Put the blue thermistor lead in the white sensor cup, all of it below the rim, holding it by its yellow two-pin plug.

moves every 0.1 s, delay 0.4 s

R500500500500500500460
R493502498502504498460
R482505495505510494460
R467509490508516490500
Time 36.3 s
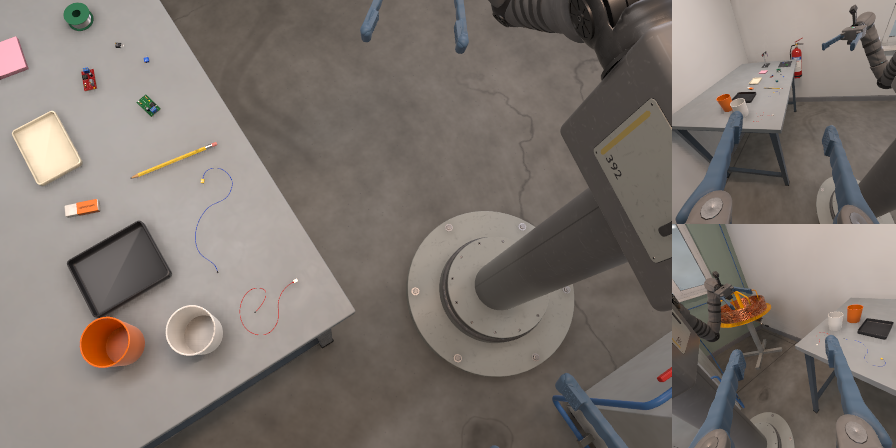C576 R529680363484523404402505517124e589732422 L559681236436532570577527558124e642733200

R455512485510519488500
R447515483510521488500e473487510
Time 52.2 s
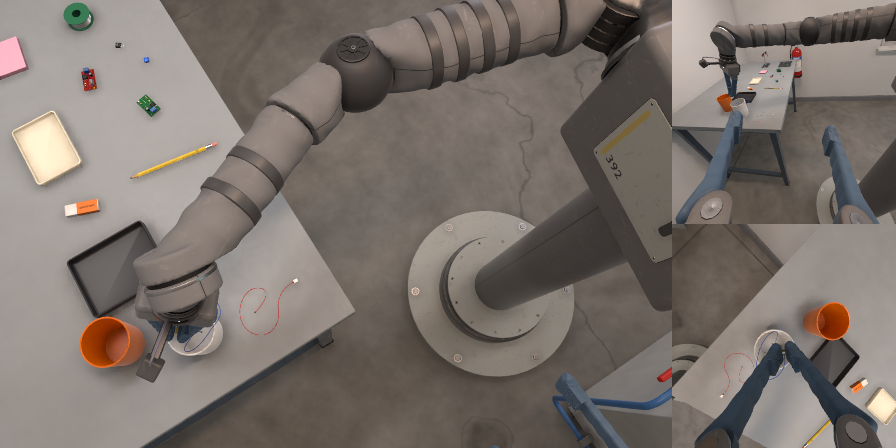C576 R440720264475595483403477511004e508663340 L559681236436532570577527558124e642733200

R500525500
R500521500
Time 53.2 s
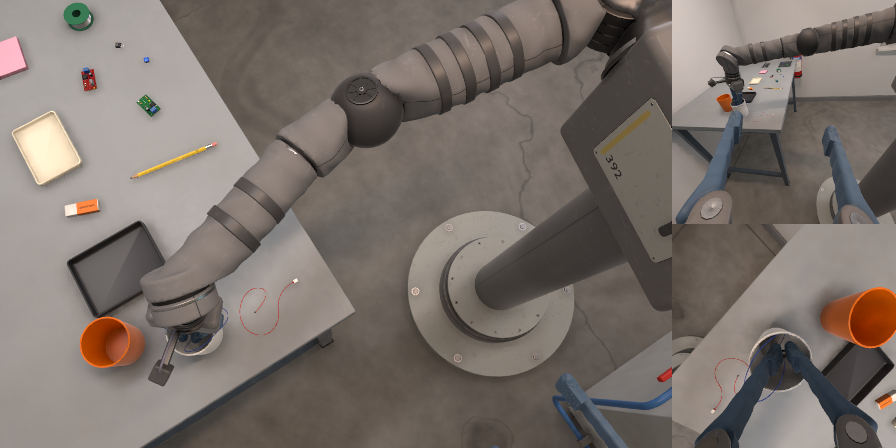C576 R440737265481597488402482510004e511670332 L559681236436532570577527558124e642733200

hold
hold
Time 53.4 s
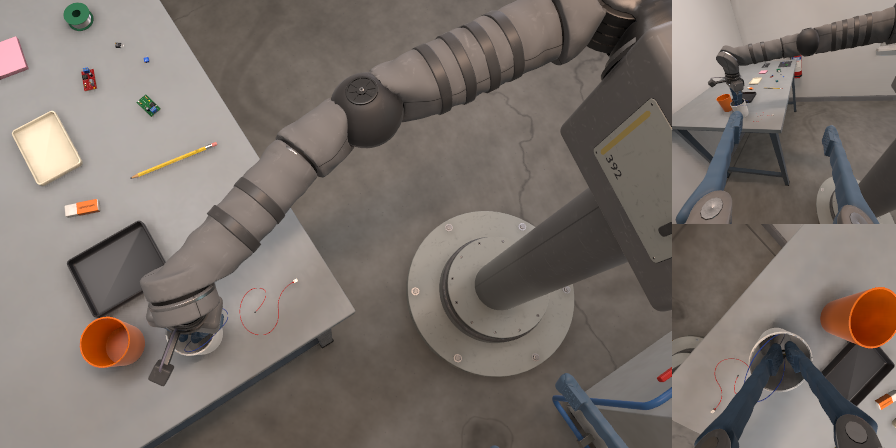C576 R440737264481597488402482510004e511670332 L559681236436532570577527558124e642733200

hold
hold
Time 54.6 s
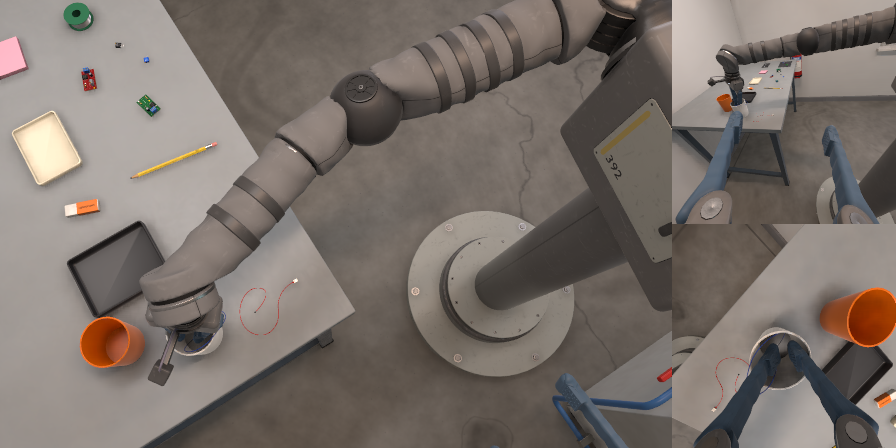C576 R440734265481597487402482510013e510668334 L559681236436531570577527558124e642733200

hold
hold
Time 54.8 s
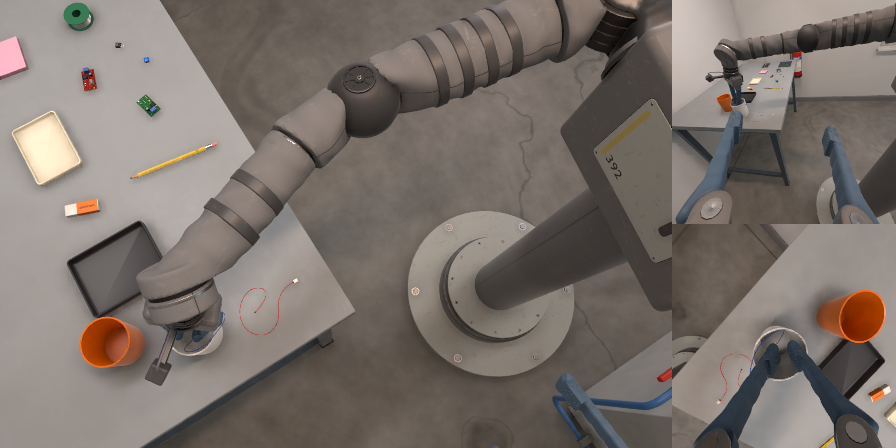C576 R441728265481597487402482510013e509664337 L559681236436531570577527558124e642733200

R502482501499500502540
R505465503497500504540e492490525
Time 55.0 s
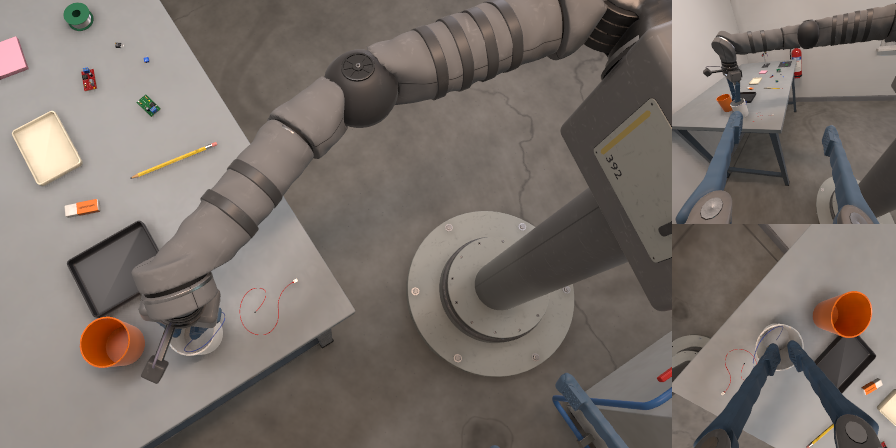C576 R442724265481597487402482510013e509663337 L559681236436531570577527558124e642733200

R511452508496500506540
R517452512495500506540
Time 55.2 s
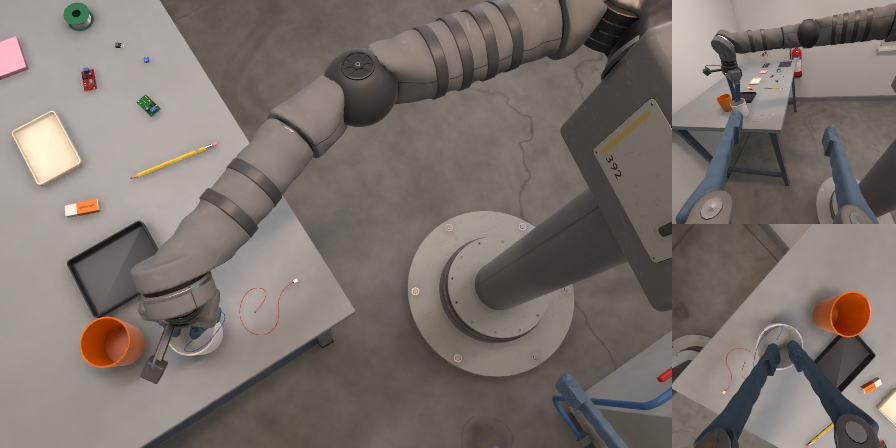C576 R442724266481597488402482510013e509663337 L559681236436531570577527558124e642733200

R520460514495500507536
R521469514495500506500
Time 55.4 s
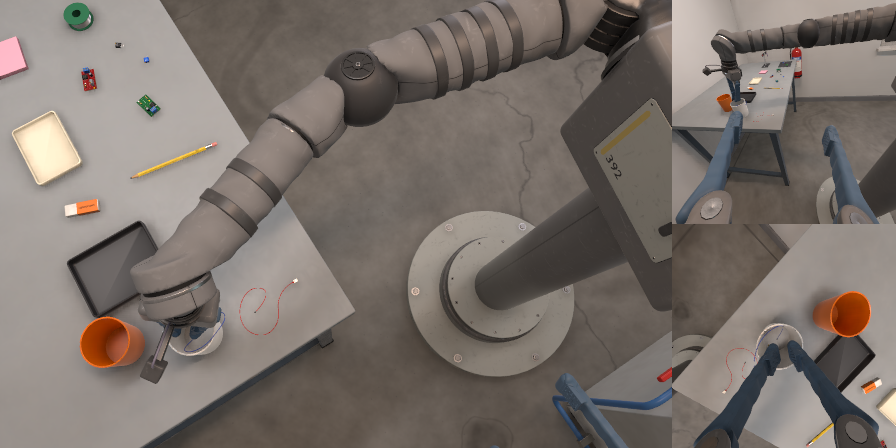C576 R442720266479597487402480510014e508662340 L559681236436531570577527558124e642733200

R518479511496500506500
R513487508497500505500
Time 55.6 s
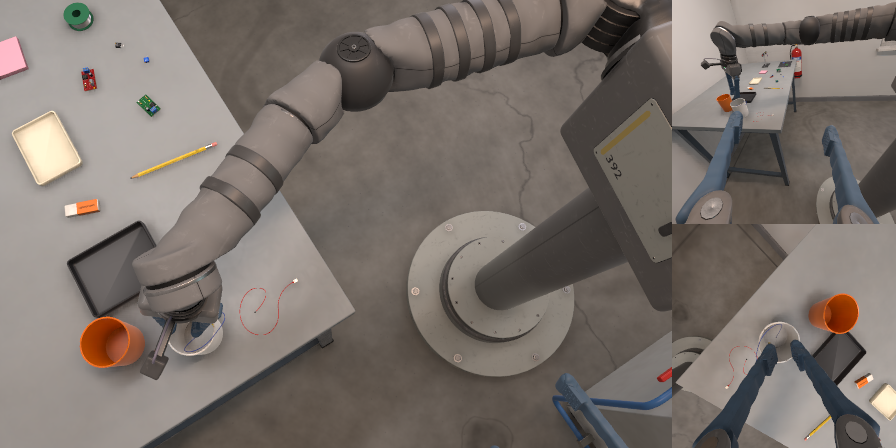C576 R444714267476596485403478511048e506660347 L559681236436531570577527558124e642733200

R508493504498500503500
R503497502
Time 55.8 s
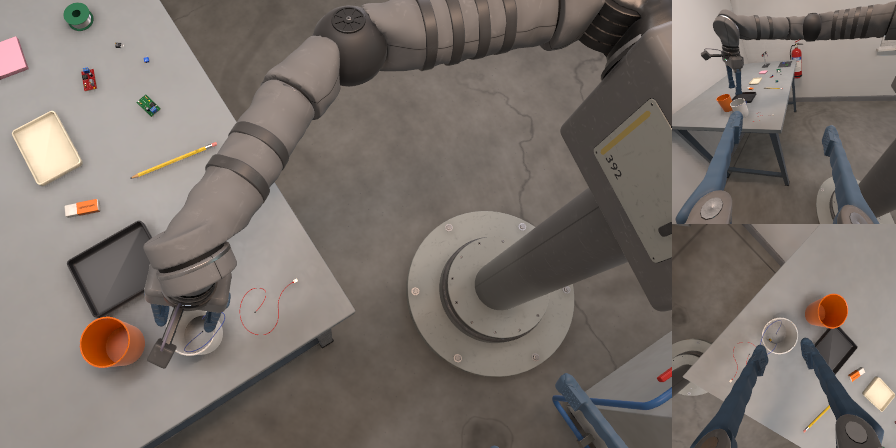C576 R447707269472594482404474511054e504658355 L559681236436531570577527558124e642733200

hold
hold
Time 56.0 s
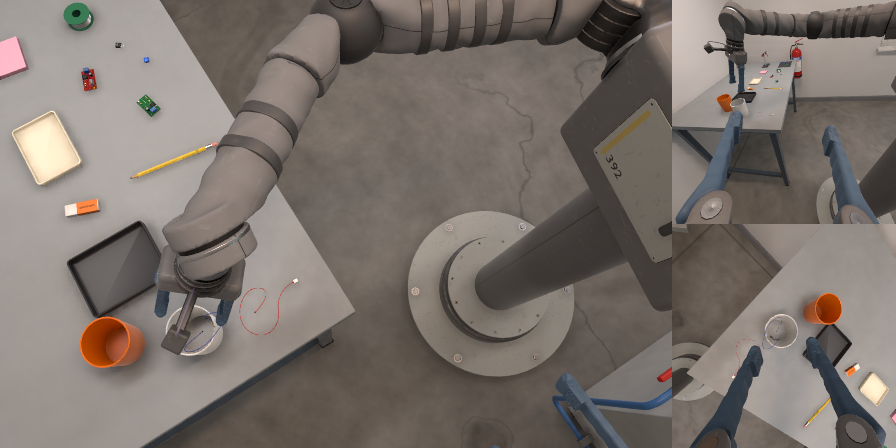C576 R450704271468593479405470512070e504658360 L559681236436531570577527558124e642733200

hold
R499514498504494502500
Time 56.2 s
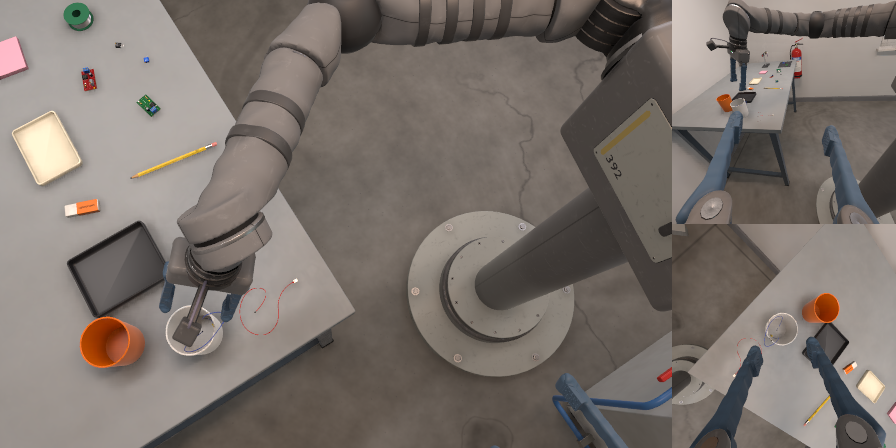C576 R451703272467592479406469513070e504658362 L559681236436531570577527558124e642733200

R498528496508488505500
R497544494511483507500
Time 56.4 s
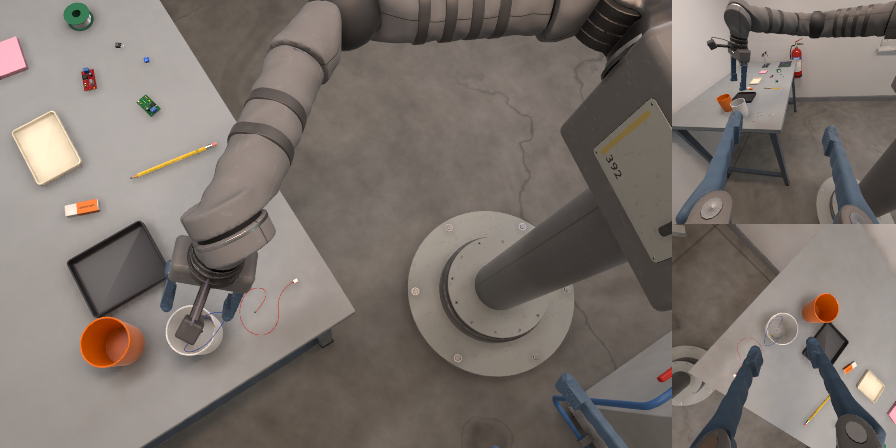C576 R451703272467592478406469513070e504658362 L559681236436531570577527558124e642733200

R497550493512481508500
R497549493512480509500
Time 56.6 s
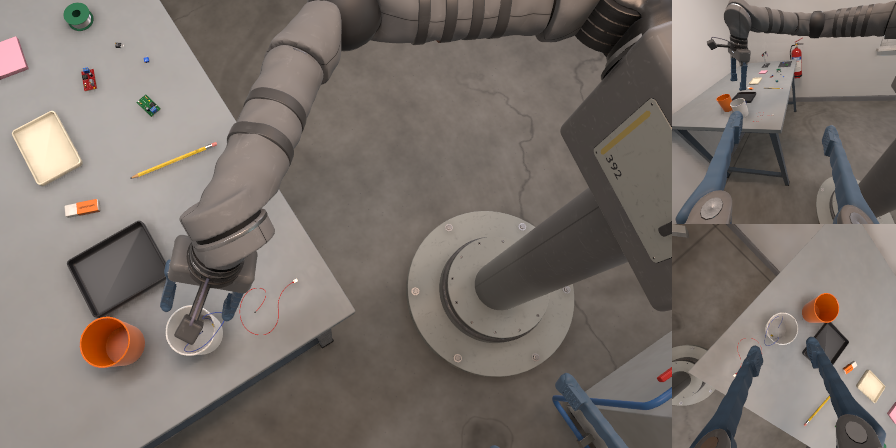C576 R451704271467592479406468509070e504658362 L559681236436532570577527558124e642733200

R497543493511481508500
R495532493508486506500
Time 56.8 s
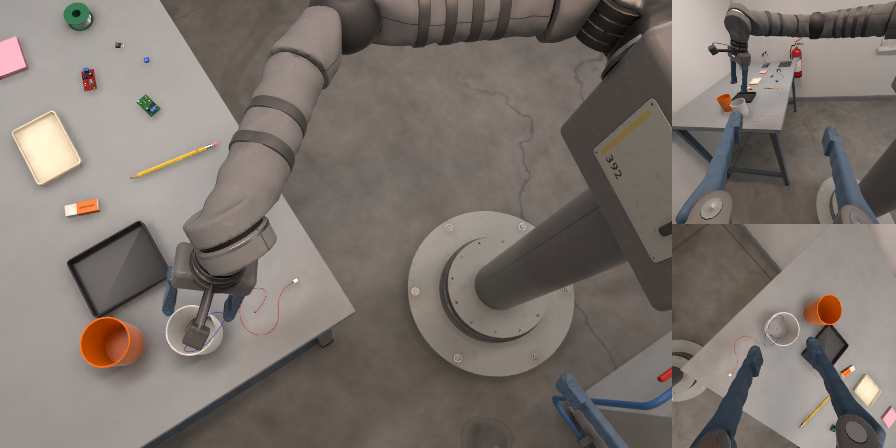C576 R450710271466592481406465501070e504660360 L559681236436532570577527558124e642733200

R492522495
R488512496
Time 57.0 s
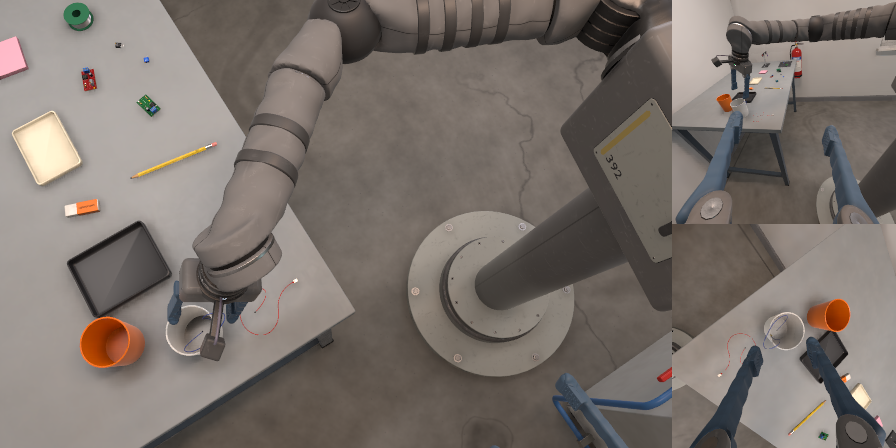C576 R450720269463591484409460485070e504663358 L559681236436532570577527558124e642733200

R487505496
R490498496
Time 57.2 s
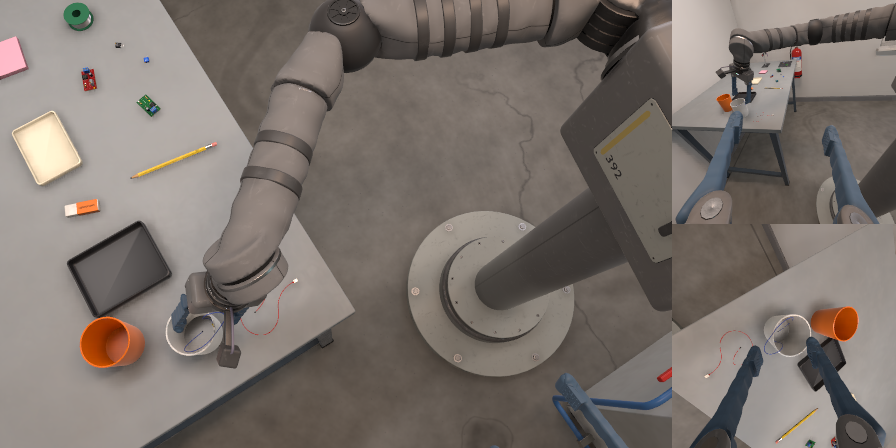C576 R450724268461591485412459477070e504665356 L559681236436532570577527558124e642733200

R493493497
R496489498
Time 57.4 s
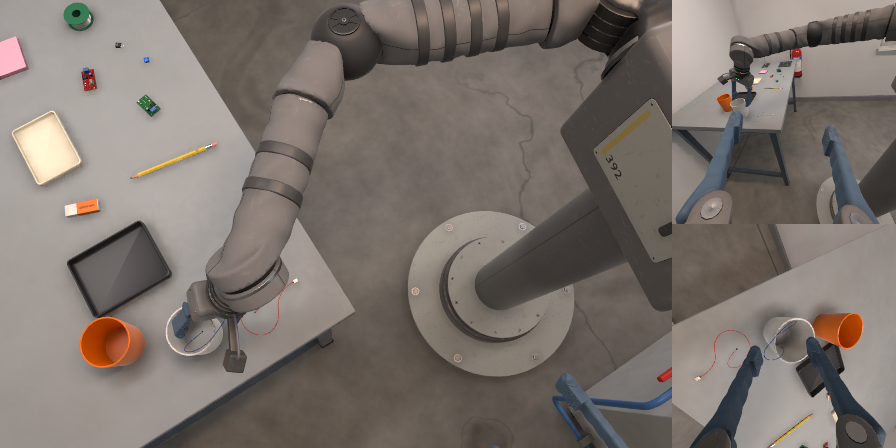C576 R448727268461591486413458475070e505666355 L559681236436532570577527558124e642733200

R497488499e500498498
R495489498e500498497
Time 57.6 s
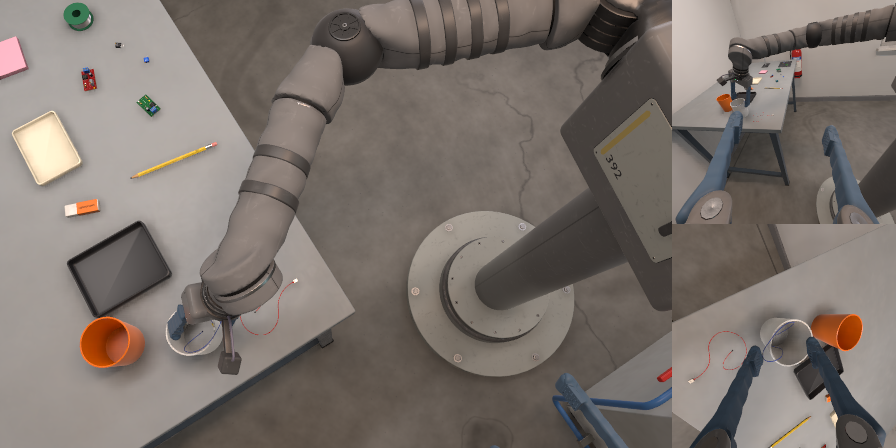C576 R446727267461591486413458475070e505666353 L559681236436532570577527558124e642733200

R493491497
R489494496
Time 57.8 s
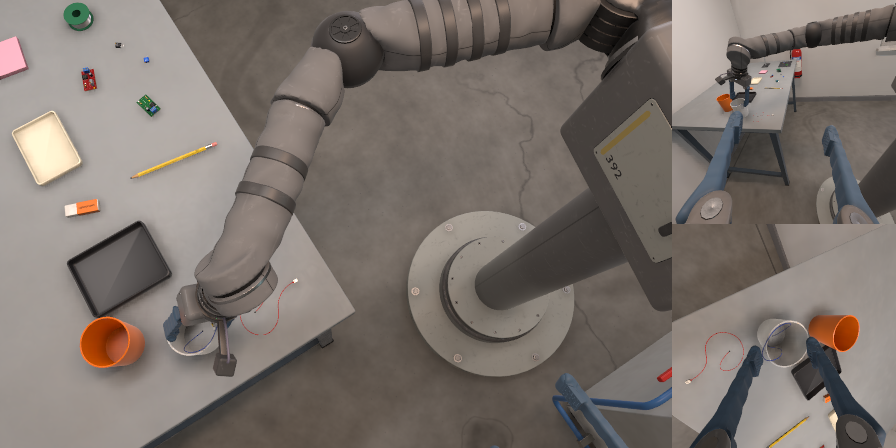C576 R445725267461591485413458475070e505666352 L559681236436532570577527558124e642733200

R487497495
R484501495
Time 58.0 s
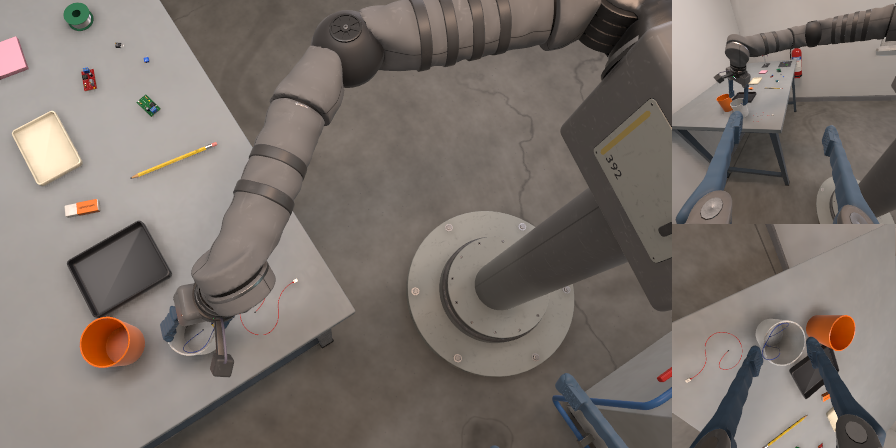C576 R444723266461591485413458475070e505665352 L559681236436532570577527558124e642733200

R483505494
R483509493
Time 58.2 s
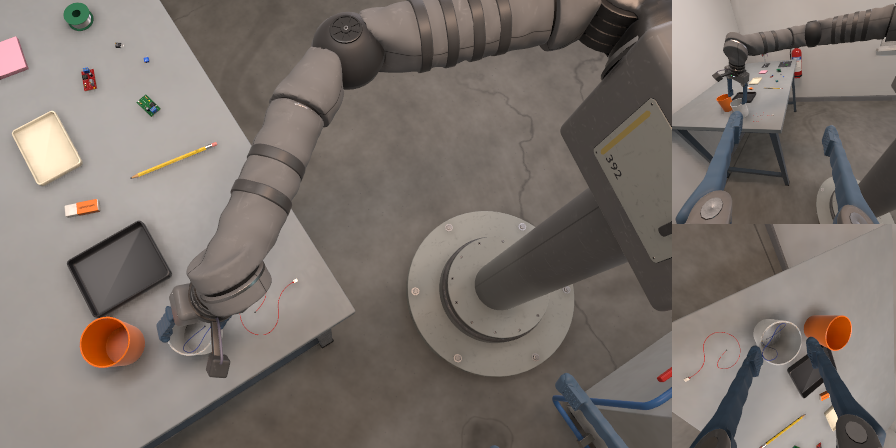C576 R443722266461591485413458475070e505665351 L559681236436532570577527558124e642733200

R484512494
R487513495
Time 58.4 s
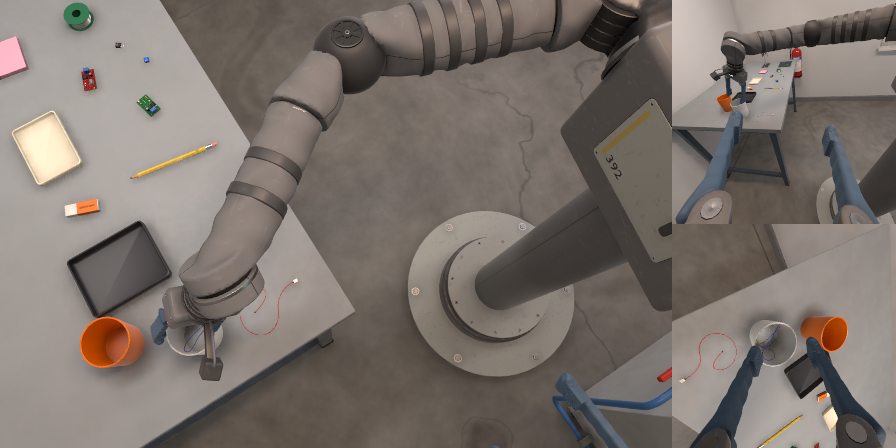C576 R440722265461591485413458475070e506665348 L559681236436532570577527558124e642733200

R491512496
R494509498
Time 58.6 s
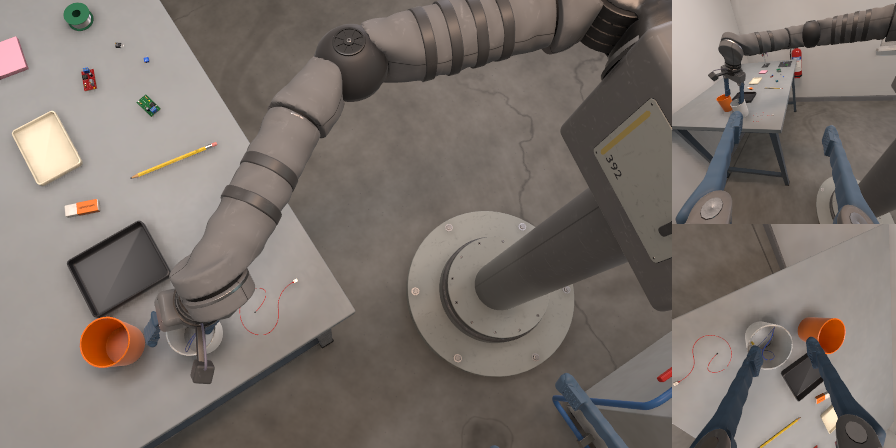C576 R438723264461591485413458475070e506665345 L559681236436532570577527558124e642733200

hold
hold
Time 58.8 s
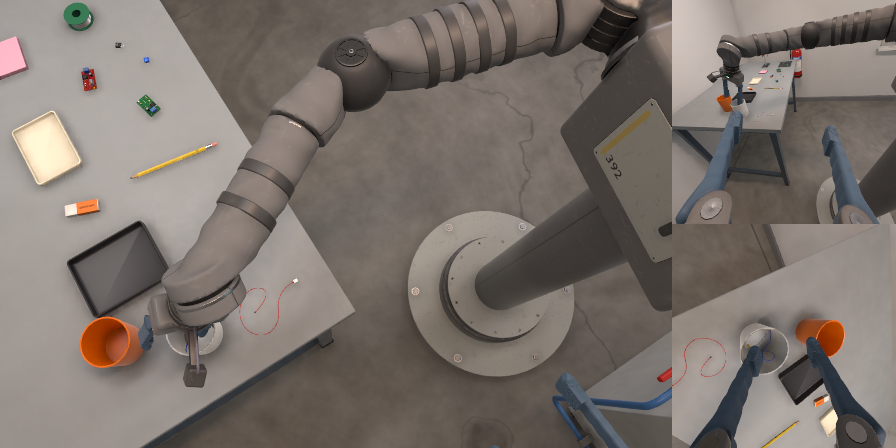C576 R435726263461591485413458475070e507666342 L559681236436532570577527558124e642733200

hold
hold
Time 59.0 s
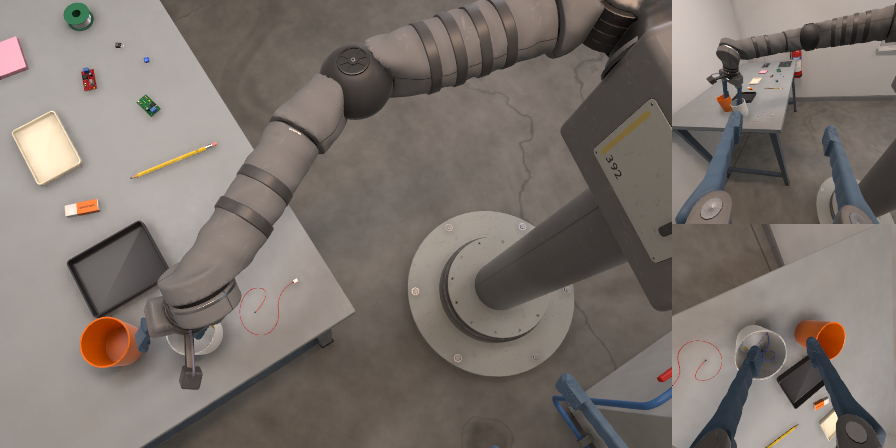C576 R434727263461591485413458475070e508667341 L559681236436532570577527558124e642733200

hold
hold
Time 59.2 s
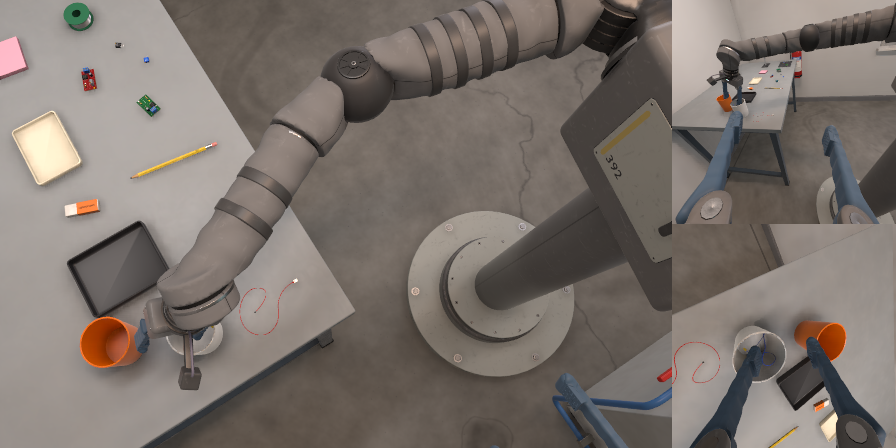C576 R434728262461591485413458475070e508667340 L559681236436532570577527558124e642733200

hold
hold
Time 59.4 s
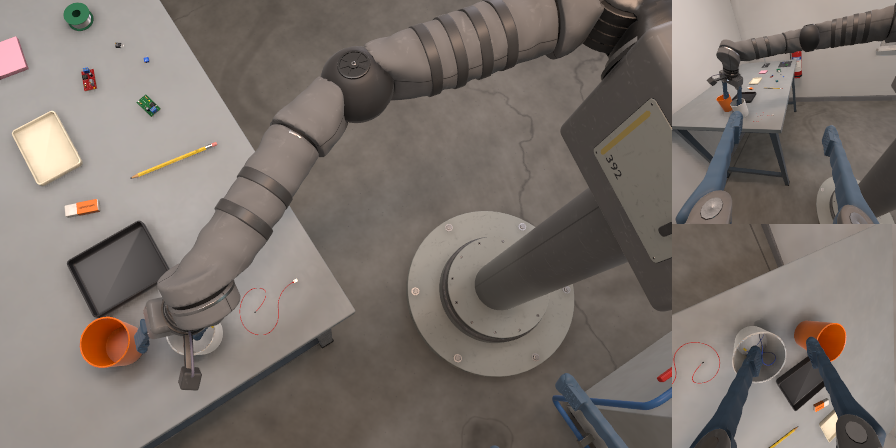C576 R434728262461591485413458475070e508667340 L559681236436532570577527558124e642733200

hold
hold
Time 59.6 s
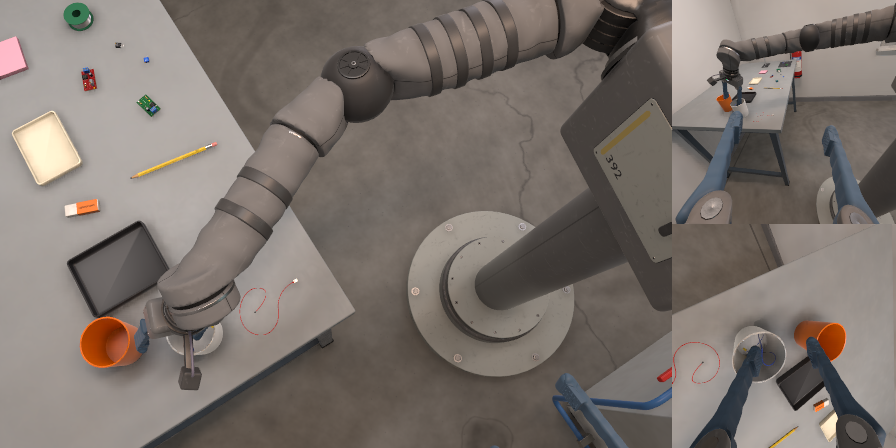C576 R434728263460591485413458475070e508667340 L559681236436532570577527558124e642733200

R502498501
R505495502
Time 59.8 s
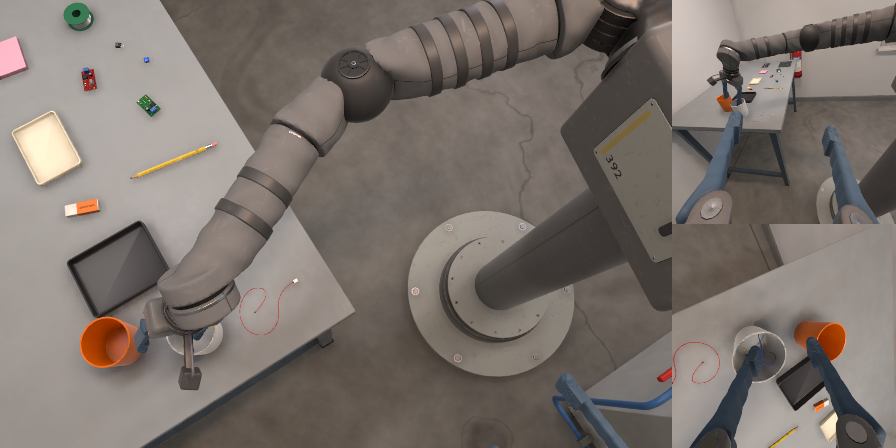C576 R434728263460591485413458475070e508667340 L559681236436531570577527558124e642733200

R508490503
R510484504
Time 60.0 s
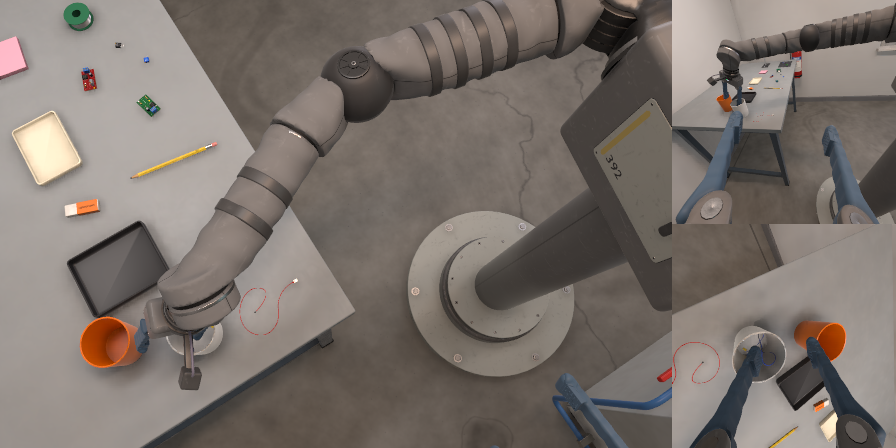C576 R434728263460591485413458475070e508667340 L559681236436531570577527558124e642733200

R513475505
R516465506
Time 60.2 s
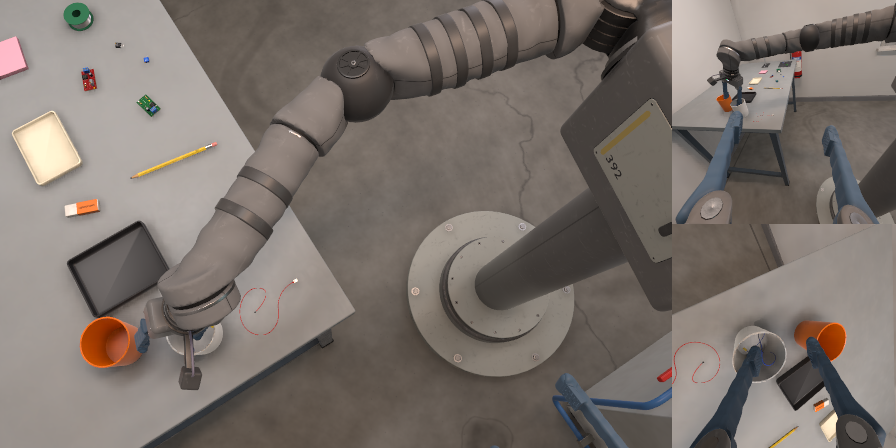C576 R434727263460591485413458475070e508667341 L559681236436531570577527558124e642733200

R521456508
R524452511
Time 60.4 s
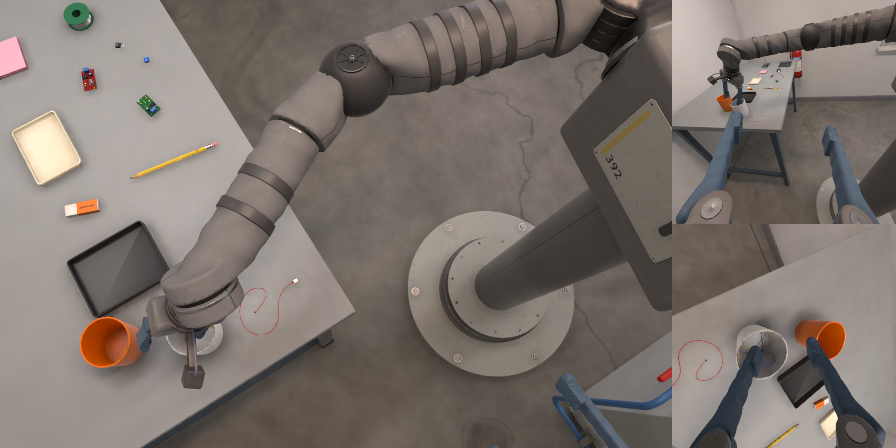C576 R436725263460591485413458475070e507666343 L559681236436531570577527558124e642733200

R526455513
R525462514
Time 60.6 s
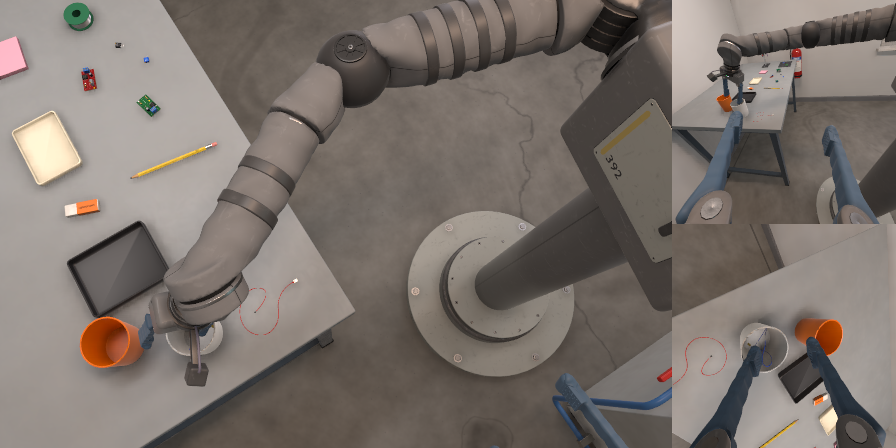C576 R438720264460590485413457475070e506663346 L559681236436531570577527558124e642733200

R520474512
R513484509
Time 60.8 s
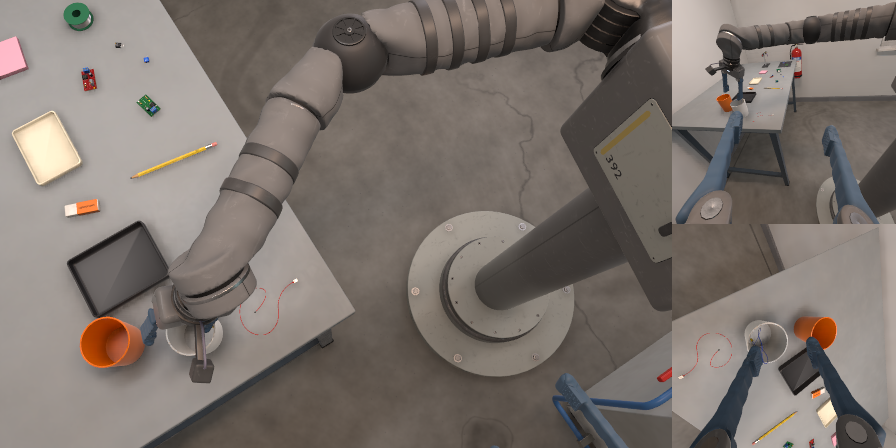C576 R442713266460590485413457475070e505659350 L559681236436531570577527558124e642733200

R507492504
hold
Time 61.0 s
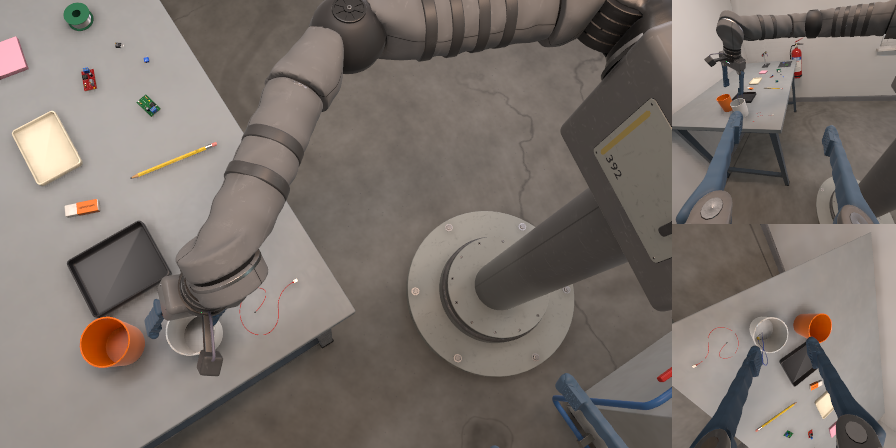C576 R447705268460590485413457475070e504654354 L559681236436531570577527558124e642733200

hold
hold
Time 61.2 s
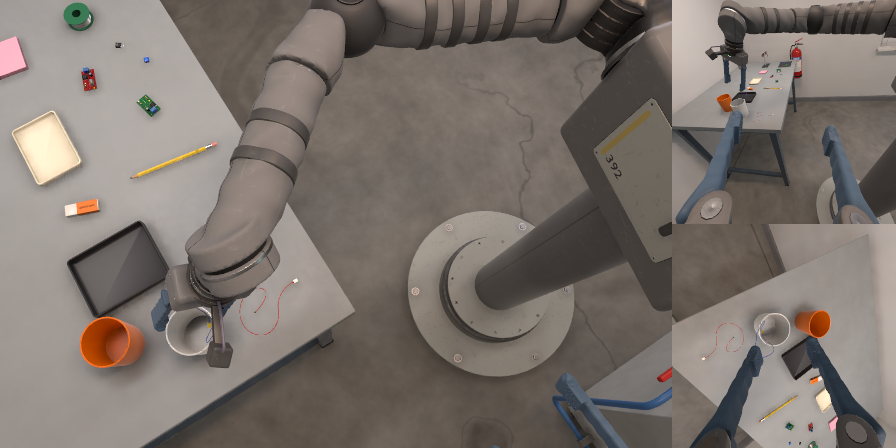C576 R449702270460590485413457475070e504652357 L559681236436531570577527558124e642733200

hold
hold
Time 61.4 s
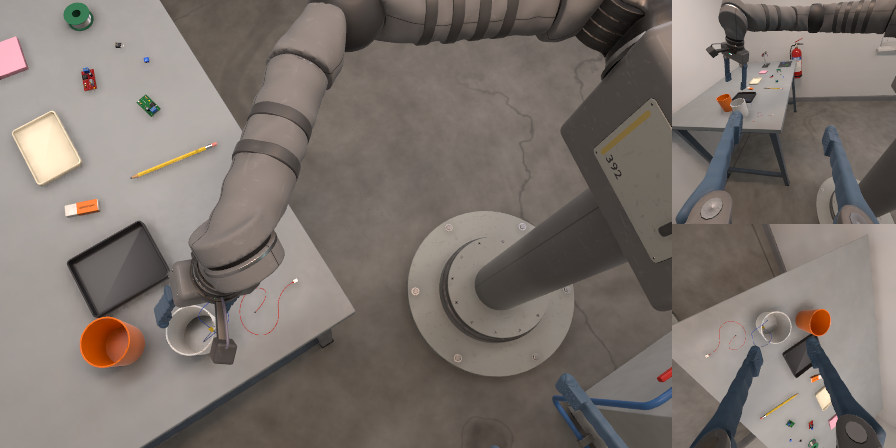C576 R449702270460591485413458475070e504652357 L559681236436531570577527558124e642733200

hold
hold
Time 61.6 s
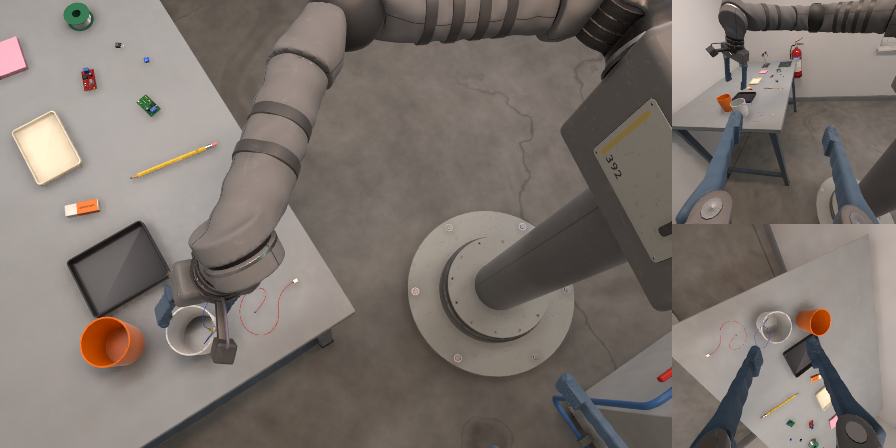C576 R449702270460591485413458475070e504652357 L559681236436531570577527558124e642733200

hold
hold
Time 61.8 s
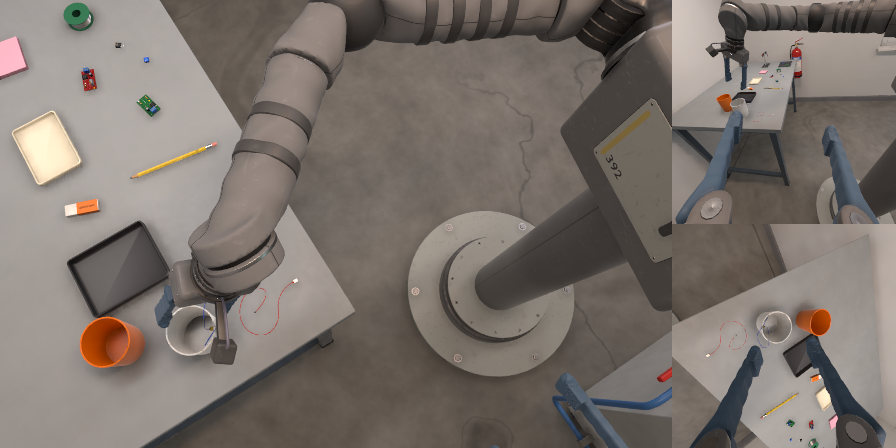C576 R449702270460591485413458475070e504652357 L559681236436532570577527558124e642733200

hold
hold
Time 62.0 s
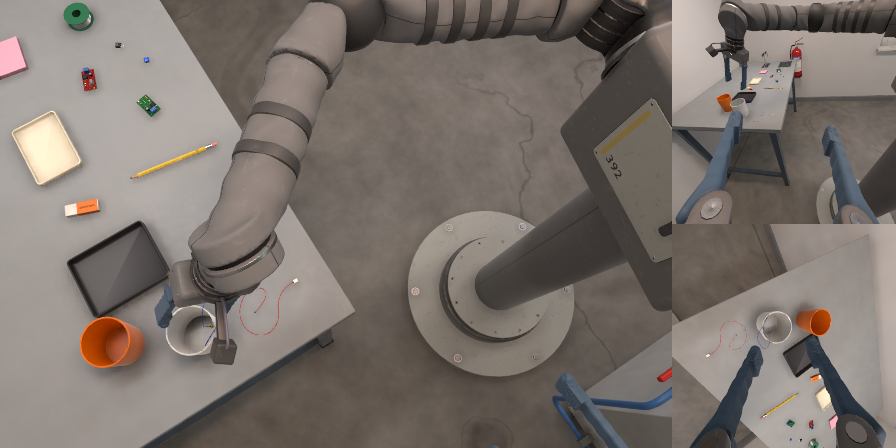C576 R449702270460591485413458475070e504652357 L559681236436532570577527558124e642733200

hold
hold
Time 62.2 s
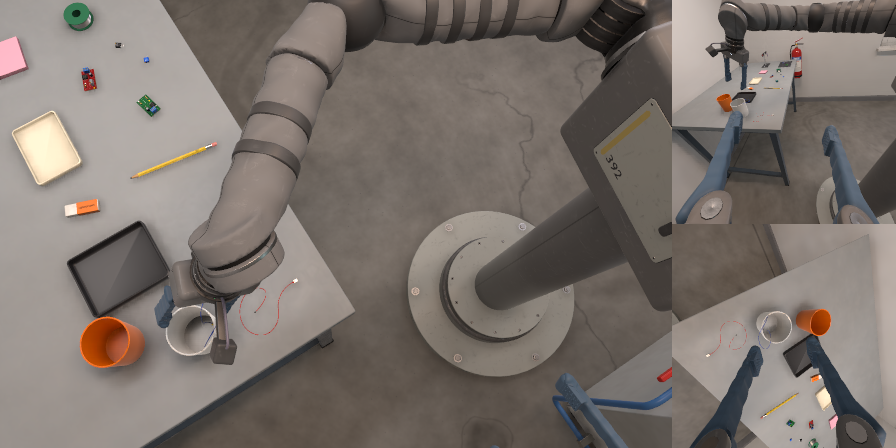C576 R449702270460591485413458475070e504652357 L559681236436532570577527558124e642733200

hold
hold
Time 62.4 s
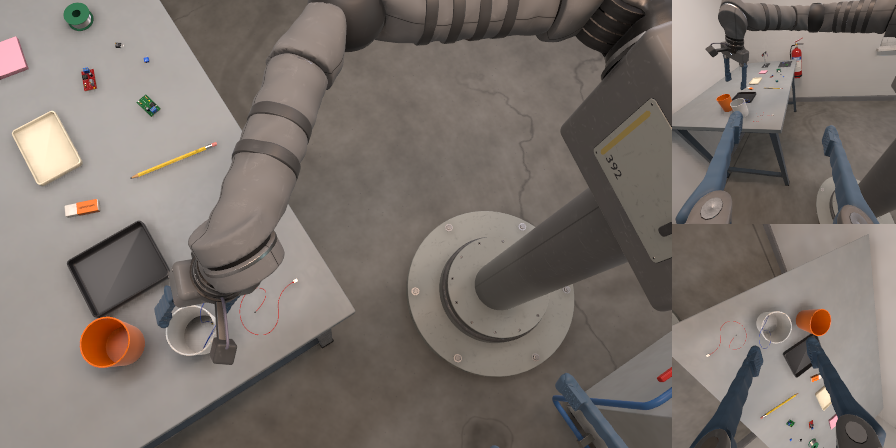C576 R449702270460591485413458475070e504652357 L559681236436532570577527558124e642733200

hold
hold
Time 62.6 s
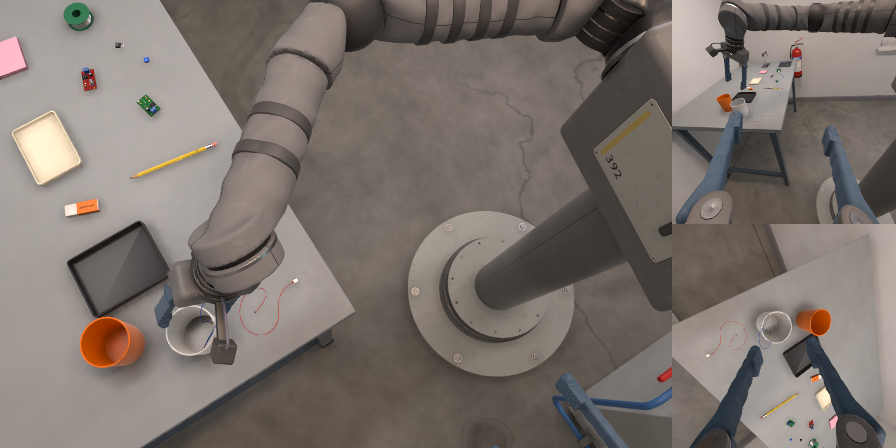C576 R449702270460591485413458475070e504652357 L559681236436532570577527558124e642733200

hold
hold
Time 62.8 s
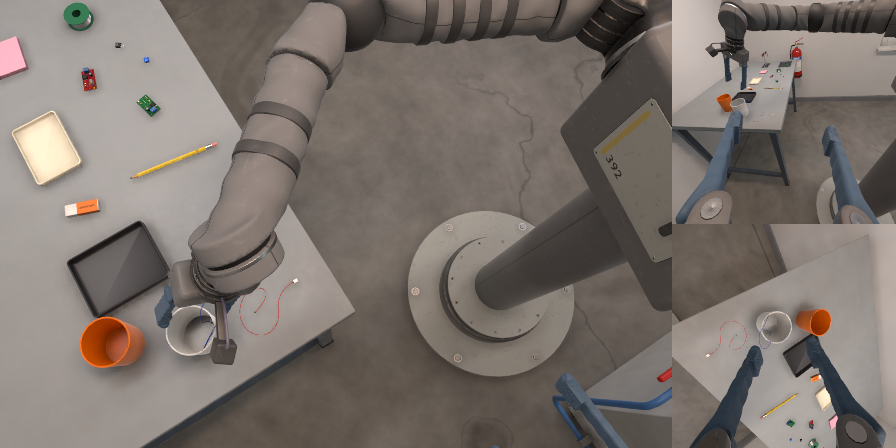C576 R449702270460591485413458475070e504652357 L559681236436532570577527558124e642733200

hold
hold
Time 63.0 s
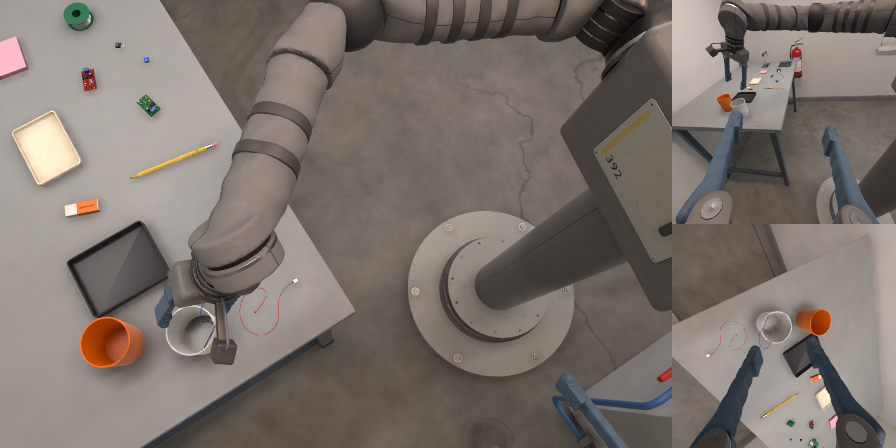C576 R449702270460591485413458475070e504652357 L559681236436532570577527558124e642733200

hold
hold
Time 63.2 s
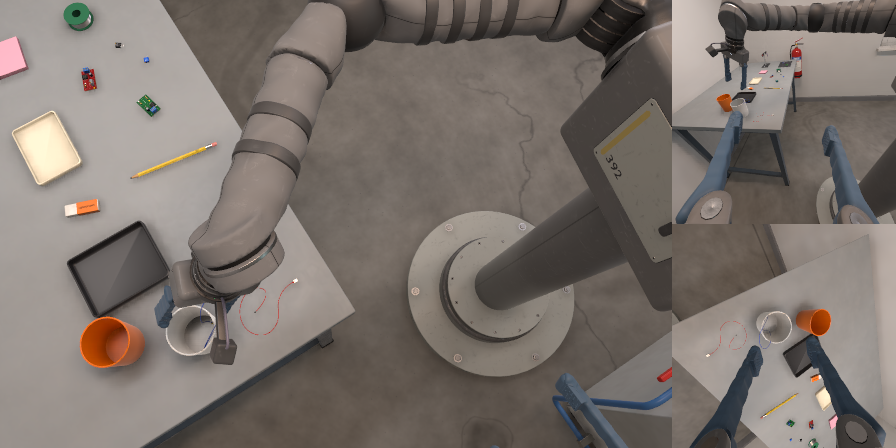C576 R449702270460591485413458475070e504652357 L559681236436532570577527558124e642733200

hold
hold
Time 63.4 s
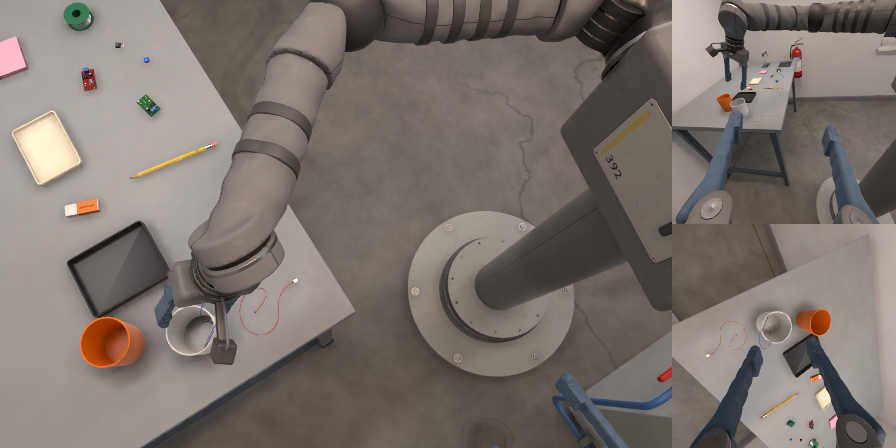C576 R449702270460591485413458475070e504652357 L559681236436532570577527558124e642733200

hold
R502505505502493499460
